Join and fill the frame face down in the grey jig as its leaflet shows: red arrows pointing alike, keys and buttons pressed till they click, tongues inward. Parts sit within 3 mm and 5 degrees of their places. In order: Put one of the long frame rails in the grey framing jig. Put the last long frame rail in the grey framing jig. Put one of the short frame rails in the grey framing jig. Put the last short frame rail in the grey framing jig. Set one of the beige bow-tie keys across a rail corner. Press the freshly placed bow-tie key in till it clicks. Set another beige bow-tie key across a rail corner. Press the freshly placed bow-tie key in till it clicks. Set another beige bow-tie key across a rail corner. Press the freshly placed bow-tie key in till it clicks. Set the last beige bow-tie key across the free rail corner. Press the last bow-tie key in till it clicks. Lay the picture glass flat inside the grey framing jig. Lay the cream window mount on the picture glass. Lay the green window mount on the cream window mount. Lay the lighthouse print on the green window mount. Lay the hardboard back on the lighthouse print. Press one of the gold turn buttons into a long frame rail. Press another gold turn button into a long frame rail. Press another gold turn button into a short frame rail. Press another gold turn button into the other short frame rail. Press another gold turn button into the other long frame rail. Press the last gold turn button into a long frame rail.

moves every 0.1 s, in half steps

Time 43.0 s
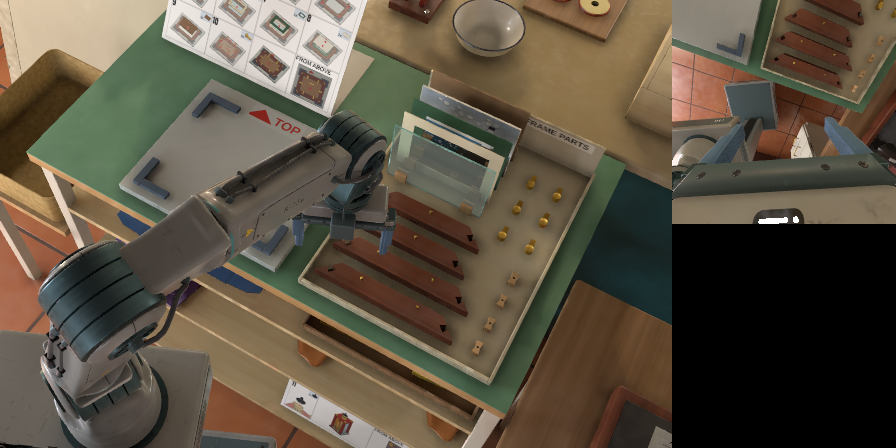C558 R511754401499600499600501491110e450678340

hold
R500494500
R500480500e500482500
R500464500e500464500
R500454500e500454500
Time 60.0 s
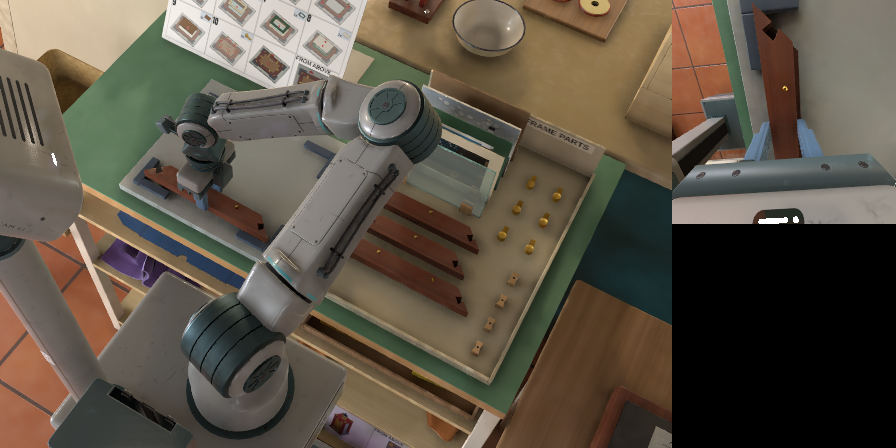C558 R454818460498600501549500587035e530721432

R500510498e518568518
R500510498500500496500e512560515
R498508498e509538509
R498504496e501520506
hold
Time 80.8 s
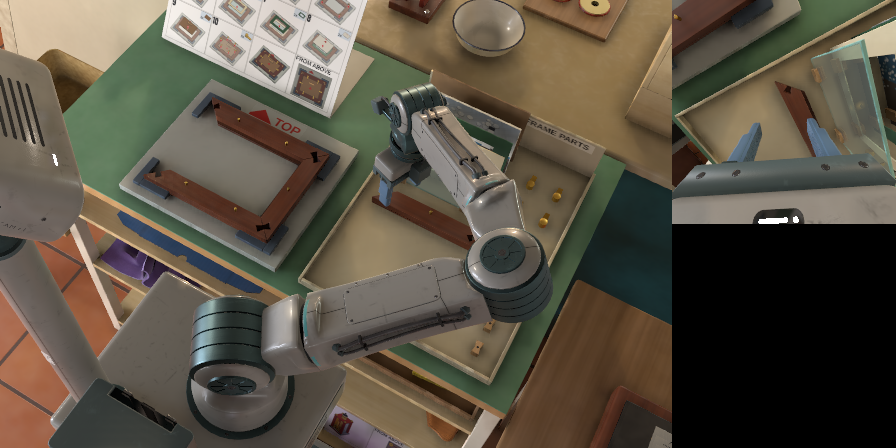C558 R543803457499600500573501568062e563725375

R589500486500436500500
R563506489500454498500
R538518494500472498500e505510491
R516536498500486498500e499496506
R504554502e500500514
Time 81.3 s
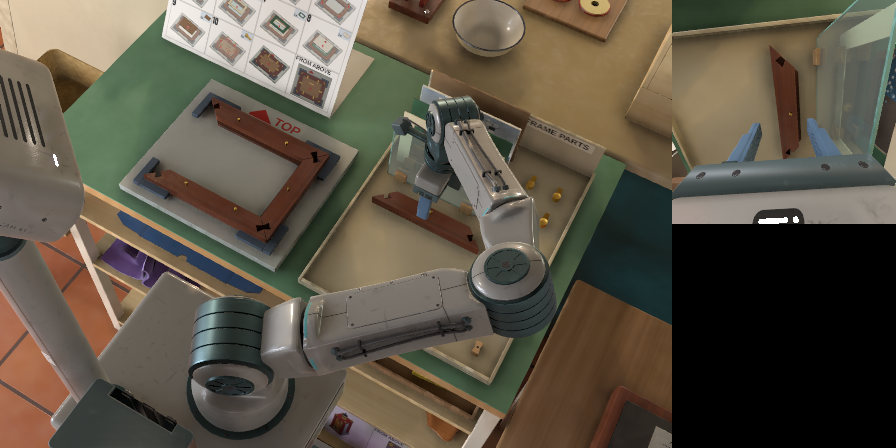C558 R555809455500600499549501587062e564726371

R500558502
R500548500e503512512
R500528500e497496510
R498512500e493482509
Re494486505
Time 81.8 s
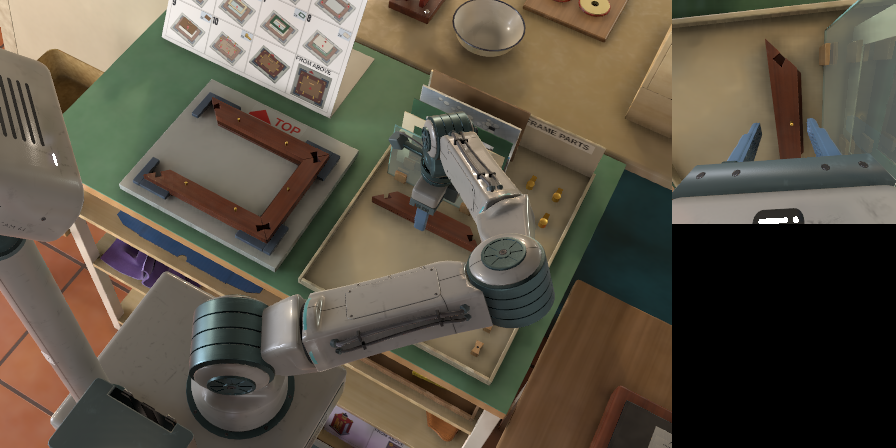C558 R555817455500600499549501587062e564726374

R500500500
hold
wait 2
R500504500
R502512498
R502524498
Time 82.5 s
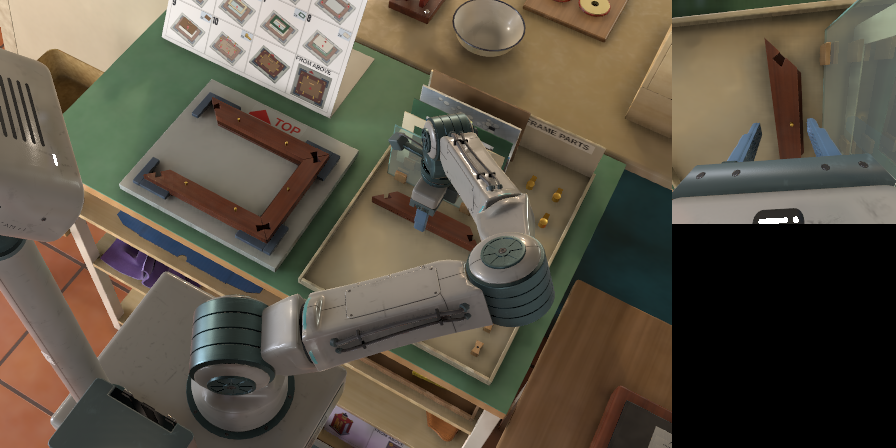C558 R555818454500600499549501587062e564726374

R500532498
R500528500
R500518500
R500508500
hold
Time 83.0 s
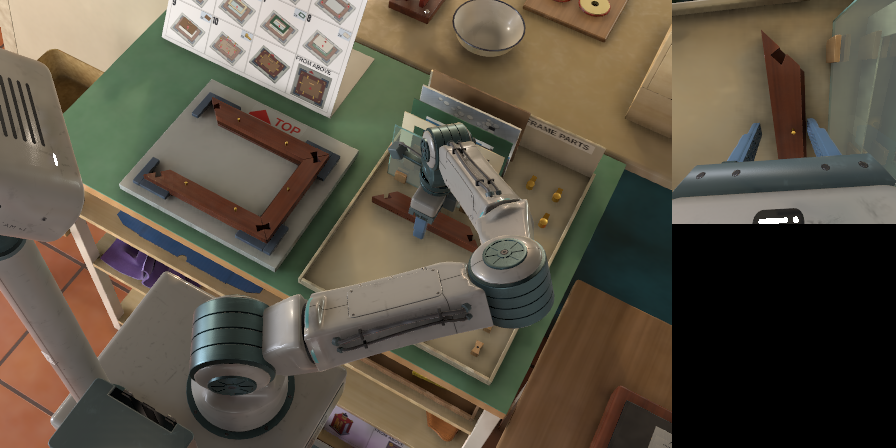C558 R555824454500600499549501587062e565729375

hold
R500500500500500500464
hold
hold
hold
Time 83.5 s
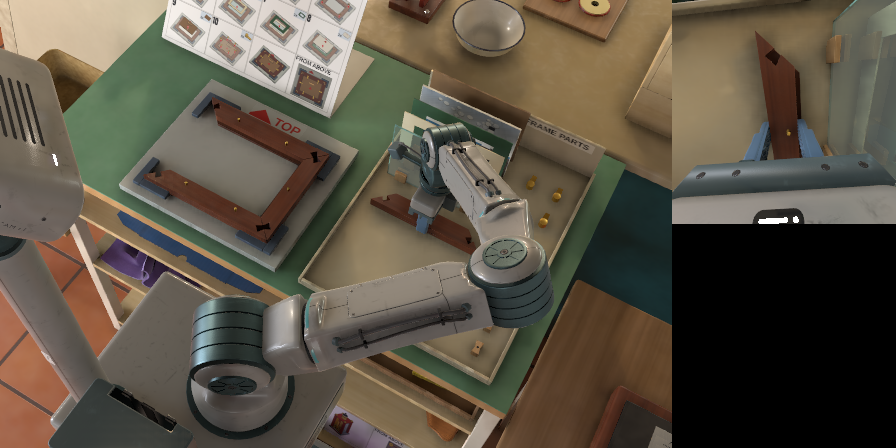C558 R555824454500600499549501587035e565729375

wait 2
R500494500
R500484500
R500462500
R498440500
R490418499
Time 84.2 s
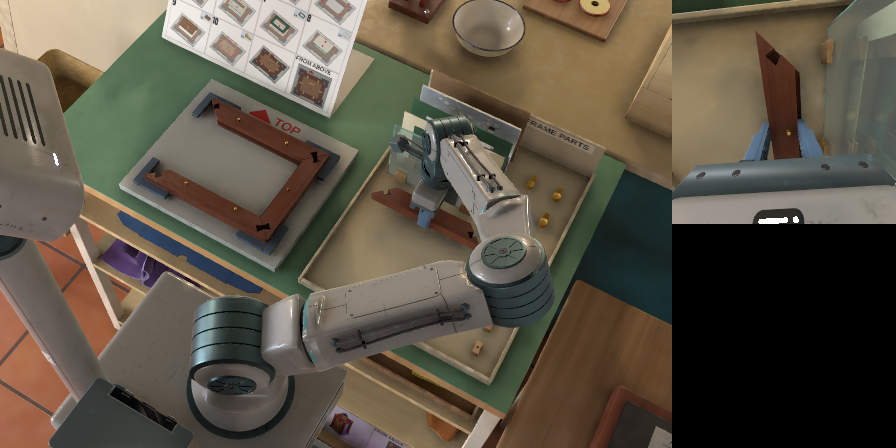C558 R555817454500600499549501587035e564725374

R475408495
R449402492
R420402487
R395402484
R379404482
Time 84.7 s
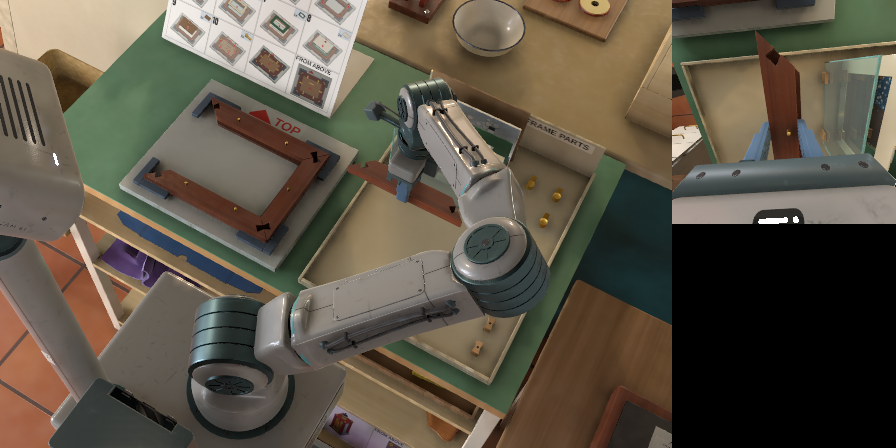C558 R540793452500600500549500587035e556709370

R375414480
R381426481
R402450485
R428474488
R459490495
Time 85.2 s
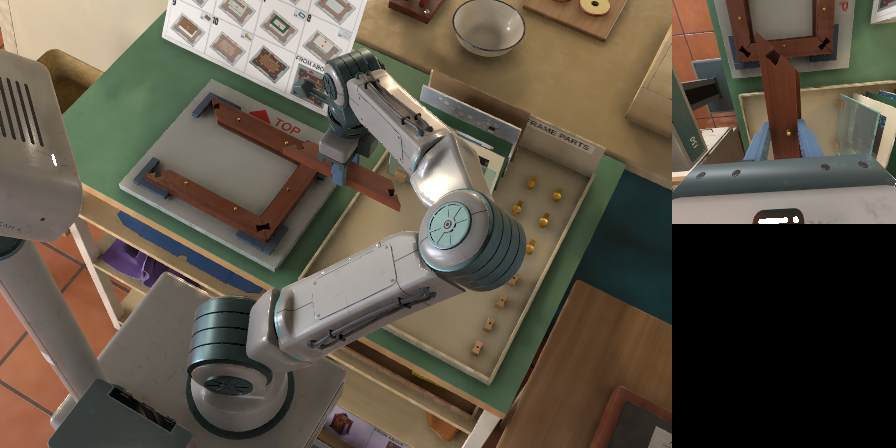C558 R513777448501600499549500587035e545695370

R482498498
R494498501
R498500500
hold
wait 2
R500496500
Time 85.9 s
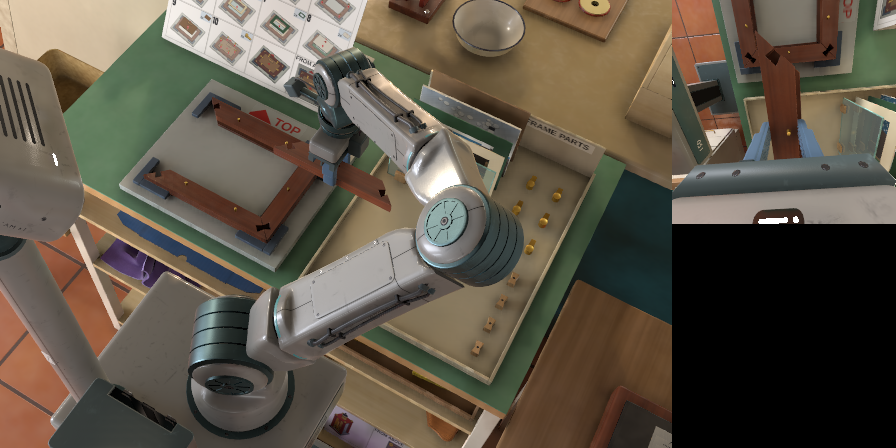C558 R511777448500600499549501587035e545694371

R500488500500504500500
R500480502500508500500
R498474502500512500500
R496468502500516500500e473474491
R494460503500520500500e463464490
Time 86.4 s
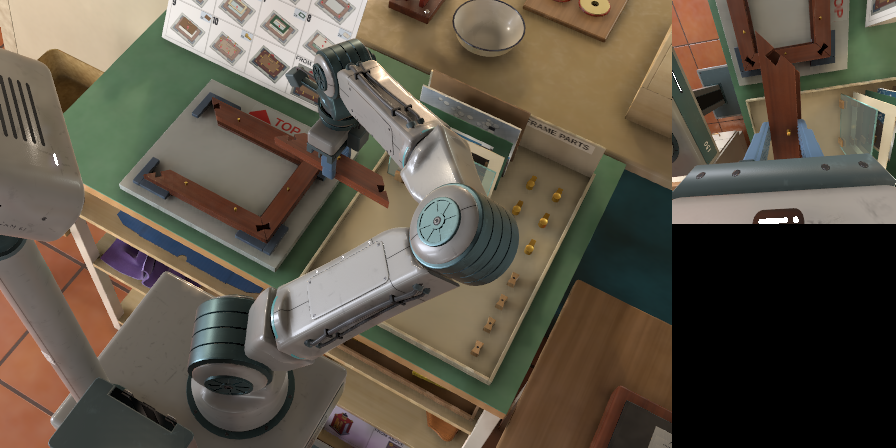C558 R511771448500600499556501583035e541691369

R491454505500522500500e457460491
R487450506500524500500e451458492
R485446508500526500500e443454492
R477444509500528500500e435452495
R471444511500530500500e428452500
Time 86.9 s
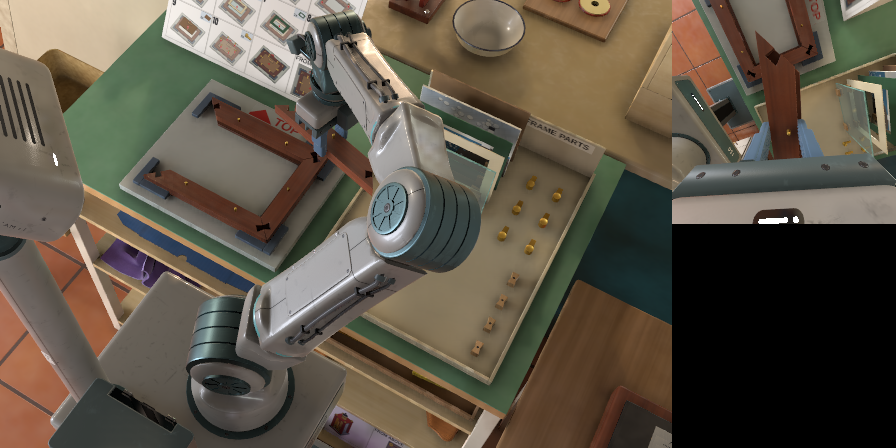C558 R507758450500600500573500568035e528680367

R465446514500530500500e420454503
R462448516500530500500e414456506
R456454517500530500500e406460509
R454462519500528500500e401462511
R456470519500524500500e397468514
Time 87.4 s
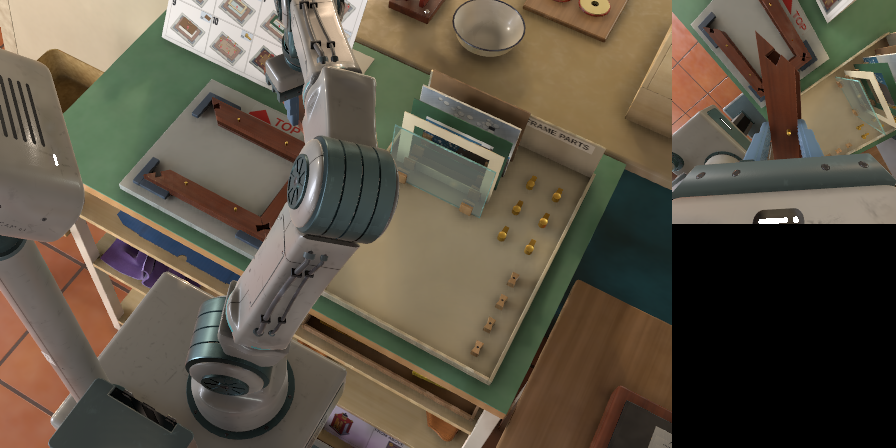C558 R497746454500600500589500546035e505669369

R458476519500520500500e393474516
R464482516500518500500e389480517
R471486513500514500500e387486515
R479490508500510500500e385494517
R481494510500508500500e404500519
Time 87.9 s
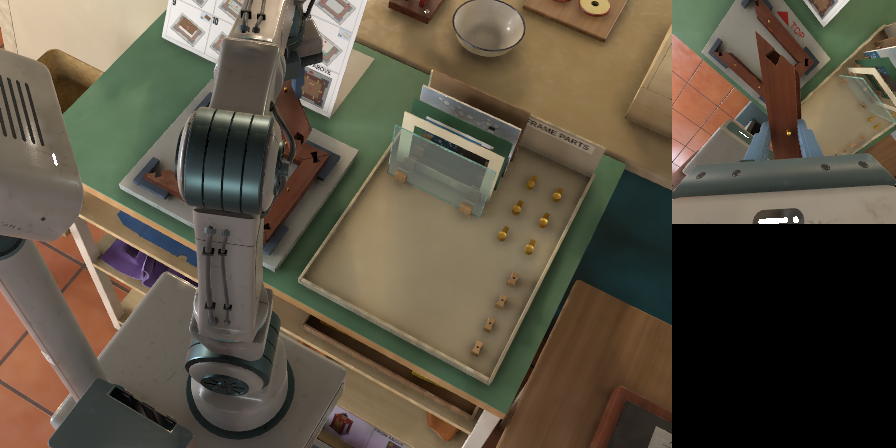C558 R488741458500600500594500533035e477664373

R474496515500512500500e440504519
R459496525500518500500e464504520
R440498535500526500500e463506528
R421508545500532500500e450512540
R404526559502536500500e438520553
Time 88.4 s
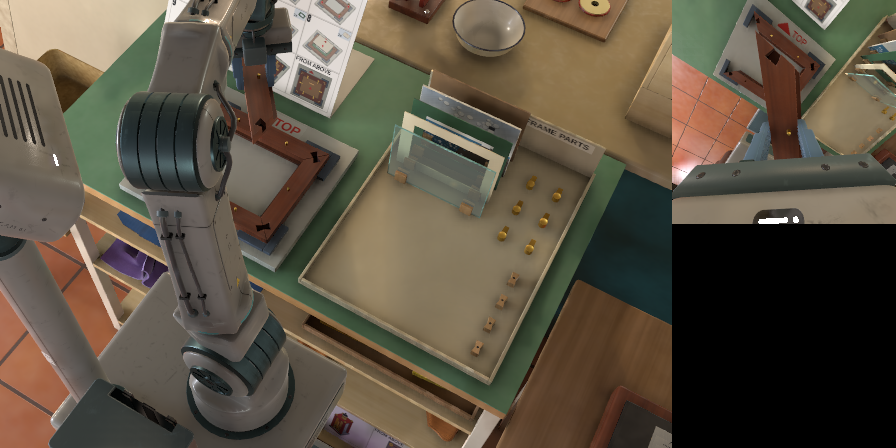C558 R476741466501600499599499515035e463666381

R397546568502540502500e429528564
R401564568500540502500e426534571
R414578562500536502500e429540570
R428582556502532500500e437544564
R441584549502528500500
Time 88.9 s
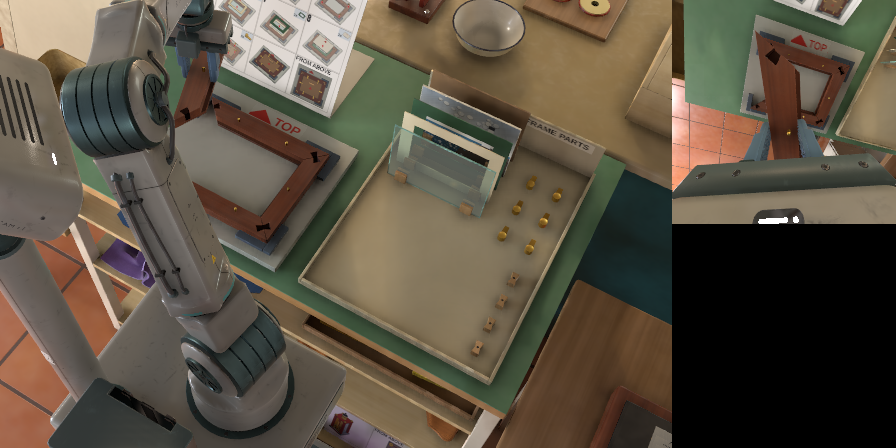C558 R453758482501600499598499482035e445675398

R451584544502526500500
R458582539502524502500
R467578532502522502500
R475572527502520500500
R478566523500518500500
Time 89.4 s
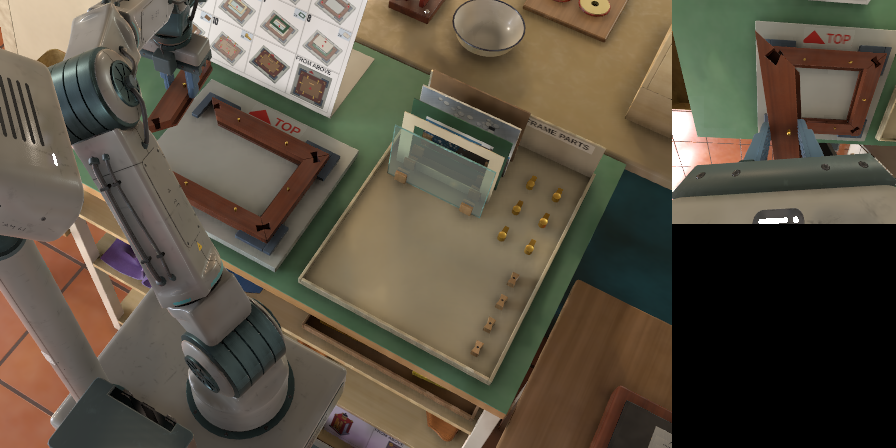C558 R443779492501600500592499462035e434687411

R482558518500516500500e471536527
R487548514502514500500e474532521
R491538509502510500500
R495528507500508500500
R496518504
